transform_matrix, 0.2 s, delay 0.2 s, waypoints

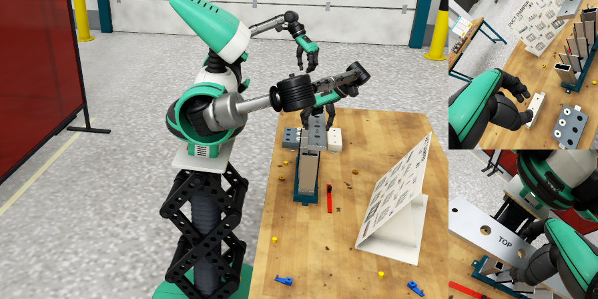R 369 -13 305, -4 -1 -100, -100 -1 4, 52, tips 16 14 124, 24 81 126, 7 81 125, -10 43 56, -22 42 50. L 317 428 357, -1 0 -100, -81 58 1, 21, tips 15 -29 124, 24 -64 126, 6 -64 126, -10 -40 66, -21 -39 59. Base. Camera 289 -1487 1012, -14 86 -49, 99 16 0
right matrix: 0.006 -0.999 -0.042 0.369 -1.000 -0.006 -0.008 -0.013 0.008 0.042 -0.999 0.305; gripper: 0.052; thumb: 0.016 0.014 0.124; index: 0.024 0.081 0.126; middle: 0.007 0.081 0.125; ring: -0.010 0.043 0.056; little: -0.022 0.042 0.050
left matrix: -0.580 -0.814 -0.009 0.317 -0.814 0.580 -0.003 0.428 0.007 0.006 -1.000 0.357; gripper: 0.021; thumb: 0.015 -0.029 0.124; index: 0.024 -0.064 0.126; middle: 0.006 -0.064 0.126; ring: -0.010 -0.040 0.066; little: -0.021 -0.039 0.059
base: 0.000 0.000 0.000

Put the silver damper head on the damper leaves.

right matrix: 0.004 -0.999 -0.038 0.362 -1.000 -0.004 0.002 0.087 -0.002 0.038 -0.999 0.305; gripper: 0.037; thumb: 0.016 0.038 0.119; index: 0.023 0.068 0.123; middle: 0.006 0.068 0.122; ring: -0.010 0.042 0.056; little: -0.021 0.041 0.051
left matrix: -0.580 -0.814 -0.008 0.316 -0.814 0.580 -0.004 0.428 0.008 0.005 -1.000 0.357; thumb: 0.015 -0.029 0.125; little: -0.021 -0.039 0.060
base: 0.000 0.000 0.001
